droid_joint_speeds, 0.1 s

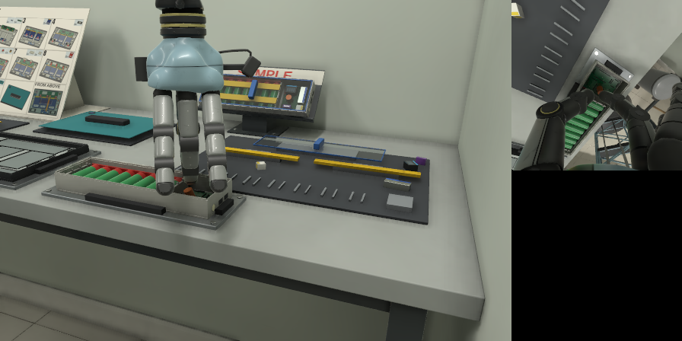R joints -41 36 -40 119 30 37 84, 612 57 59, -1 -8 -100, -23 -97 8, 7, tips 0 -16 175, 30 124 157, 0 14 178, -30 125 157. Torso joints 450. Base. Camera 467 -522 269, 37 86 -34, 92 -39 2

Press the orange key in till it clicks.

[0.05, 0.06, 0.05, -0.02, 0.04, -0.04, -0.03, 0.96, 0.000, -0.044, 0.019, 0.000, 0.059, -0.039, 0.000, 0.071, 0.028, 0.000, 0.038, -0.038, 0.000, 0.000, 0.000, 0.00]
